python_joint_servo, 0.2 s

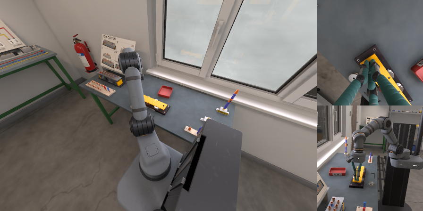R joints 35 10 34 86 -19 70 108, 479 -378 55, 0 0 -100, 15 -99 0, 7. Torso joints 629. Base. Head -59 49. Camera -20 102 670, 34 -56 -75, -86 -51 0
arm.servo_j([0.612, 0.168, 0.586, 1.509, -0.340, 1.225, 1.878])
arm.gripper.move(0.007)
torso.move(0.629)
base.move(0.000, 0.000, 0.000)
head.move(-1.031, 0.854)

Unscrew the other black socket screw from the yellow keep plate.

arm.servo_j([0.711, 0.032, 0.577, 1.523, -0.334, 1.212, 1.413])
arm.gripper.move(0.001)
